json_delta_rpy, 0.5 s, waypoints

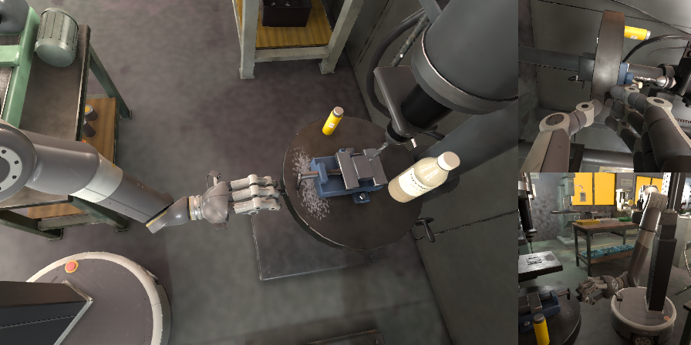R 366 656 781, 76 65 0, -6 8 99, 16, tips 0 -17 175, 30 17 178, 0 23 179, -30 12 176. Camera 407 422 1465, -14 37 -92, 85 52 8

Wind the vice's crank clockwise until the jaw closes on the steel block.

{"arm": {"position": {"x": -54.5, "y": -44.2, "z": 14.3}, "rotation": {"roll": 0.1, "pitch": -0.4, "yaw": 0.2}, "grip": 0.32, "thumb": {"thumb_x": 0.0, "thumb_y": -18.7, "thumb_z": 0.5}, "index": {"index_x": 0.0, "index_y": 17.2, "index_z": 0.0}, "middle": {"middle_x": 0.0, "middle_y": 12.5, "middle_z": -0.3}, "ring": {"ring_x": 0.0, "ring_y": 22.0, "ring_z": 1.8}}}
